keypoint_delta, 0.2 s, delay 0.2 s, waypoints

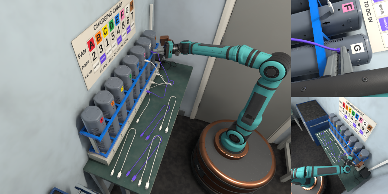R 61 738 1053, -98 0 -22, 0 -100 0, 7. Camera 1833, 0 75 66, 100 0 0

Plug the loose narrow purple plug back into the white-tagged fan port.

R489501506500494498500507498
